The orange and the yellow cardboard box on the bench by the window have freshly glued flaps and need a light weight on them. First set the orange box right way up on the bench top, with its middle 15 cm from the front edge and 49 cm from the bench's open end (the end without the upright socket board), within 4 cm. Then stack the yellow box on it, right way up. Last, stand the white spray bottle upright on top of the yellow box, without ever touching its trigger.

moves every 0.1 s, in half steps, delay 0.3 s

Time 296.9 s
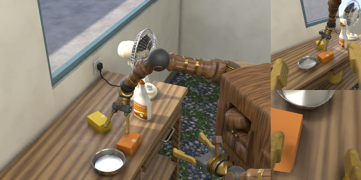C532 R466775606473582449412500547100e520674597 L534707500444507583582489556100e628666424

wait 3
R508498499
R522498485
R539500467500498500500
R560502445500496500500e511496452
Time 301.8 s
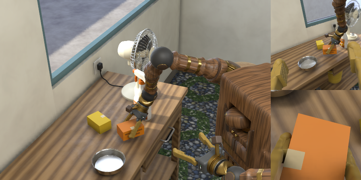C532 R478781612447582476459500591079e523670591 L534707500444507583582489556100e628666424

R504500554500550498500
R504500554500550500500
R504500554500550500500
R504504552500550500500
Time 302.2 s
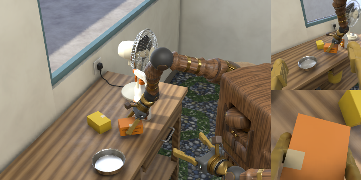C532 R478782620443582492486500599079e523670591 L534707500444507583582489556100e628666424

R503508548500546500500
R505514542500540500500e491538477
R503524530500530500500e490554467
R504532520502520500500e490564461
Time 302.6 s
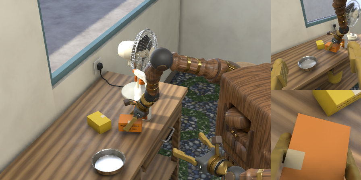C532 R477783629443582508513500599079e523671591 L534707500444507583582489556100e628666424

R505532511502512500500e490562469
R505526506e493552475
Re496536482
hold
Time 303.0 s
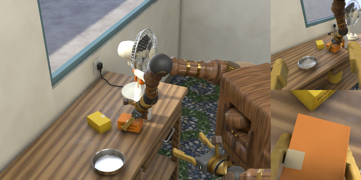C532 R477786634445582518532500595079e522677587 L534707500444507583582489556100e628666424

hold
hold
hold
R504502502500500500521
